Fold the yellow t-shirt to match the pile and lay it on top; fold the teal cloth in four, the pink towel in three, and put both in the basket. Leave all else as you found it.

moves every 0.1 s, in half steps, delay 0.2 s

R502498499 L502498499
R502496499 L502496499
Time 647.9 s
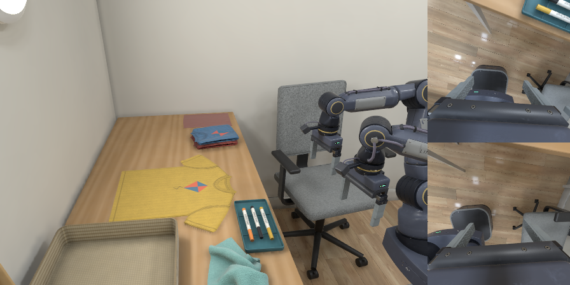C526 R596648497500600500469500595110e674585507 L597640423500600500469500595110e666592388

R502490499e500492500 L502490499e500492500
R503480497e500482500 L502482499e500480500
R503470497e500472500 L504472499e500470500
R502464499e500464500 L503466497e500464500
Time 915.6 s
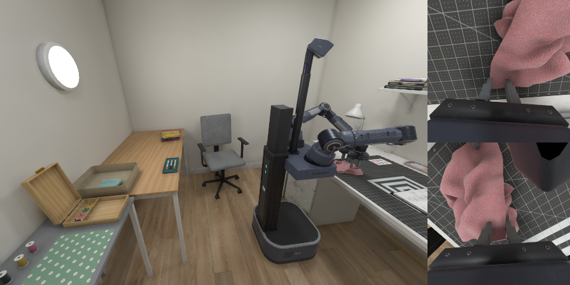C523 R768676529500600500593500462030e752582461 L781685570500600500400500505028e735578611

hold
hold
hold
R500498500500498500495 L498506500500500498496
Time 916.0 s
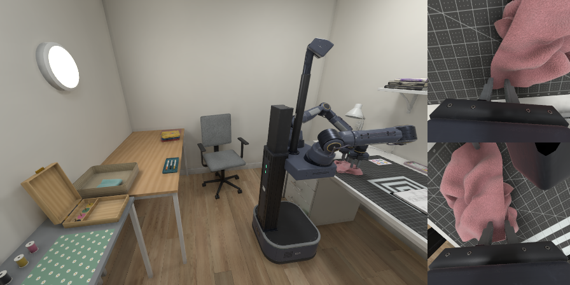C523 R768676529500600500592500461025e752582461 L781685570500600500400500505024e735578611

hold
hold
R498500499
hold
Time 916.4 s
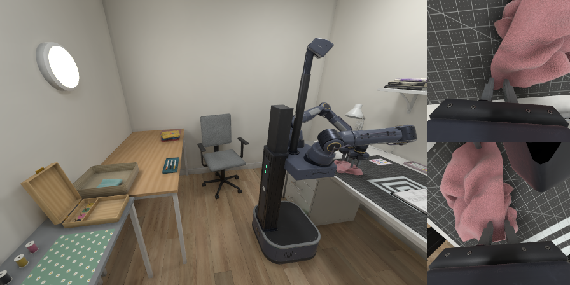C523 R768676529500600500593500462025e752582461 L781685570500600500400500505020e735578611

hold
R498498500500502500496 L498506500500500500495
hold
L498506500500500500495
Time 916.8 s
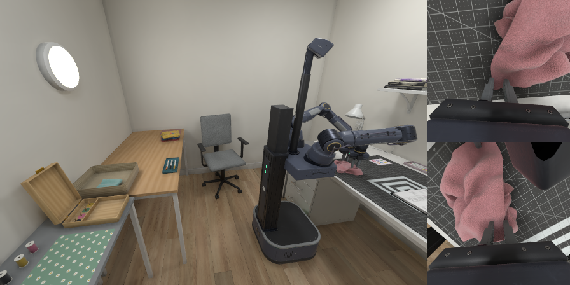C523 R768676529500600500593500462020e752582461 L781685570500600500400500505020e735578611

hold
hold
hold
R500500500500500500495 L498506500500500500494
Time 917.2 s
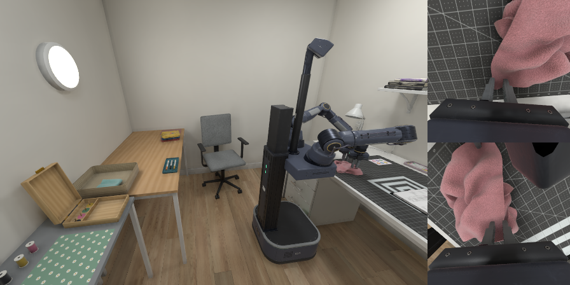C523 R768676529500600500592500461016e752582461 L781685570500600500400500505017e735578611

hold
hold
hold
R498498500500500500495 L498506500501500498494
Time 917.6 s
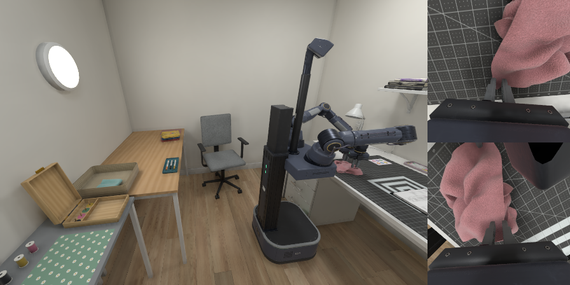C523 R768676529500600500592500461011e752582461 L781685570500600500400500505012e735578611

R498498500500500500495 L498506500501500498494
L496506501500500500500
hold
hold
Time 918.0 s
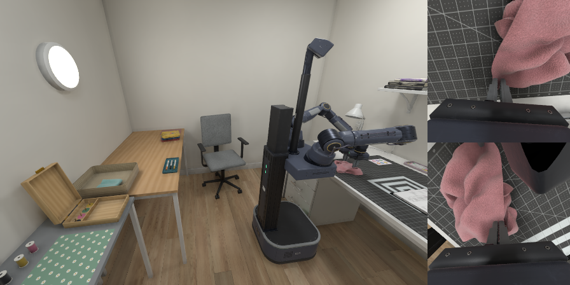C523 R768676529500600500592500461002e752582461 L781685570501600500400501505006e735578611

L498506500500500500490
hold
hold
hold
hold
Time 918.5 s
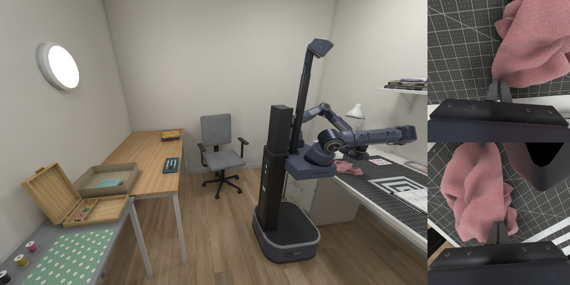C523 R768676529500600500592500461002e752582461 L782685570500600500400500505004e735578611

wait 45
R498492499 L496500501
R498482499 L496492501
R498472499 L494478499
R496464499500500500495 L494464499e492484508
